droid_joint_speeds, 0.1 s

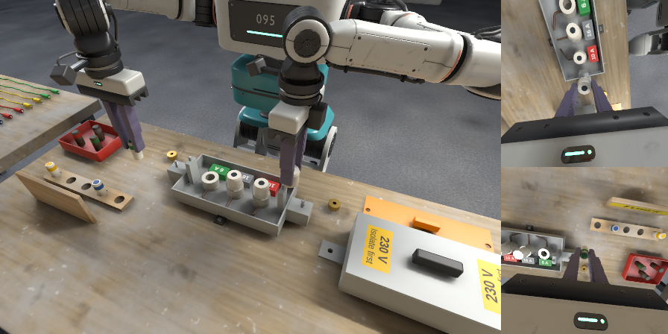R joints 107 33 -97 90 -76 92 -127, 496 -159 148, 1 0 -100, 4 -100 0, 20. L joints 97 44 -83 110 -81 99 155, 418 181 134, 0 1 -100, -100 4 0, 34. Torso joints 337. Base. Camera 807 294 521, -65 -34 -68, -45 89 -2

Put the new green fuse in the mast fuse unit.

[0.00, -0.48, 0.11, 0.21, 0.07, -0.07, 0.70, 0.89, 0.00, 0.00, 0.00, 0.00, 0.00, 0.00, 0.00, 0.99, 0.000, 0.000, 0.000, 0.00]
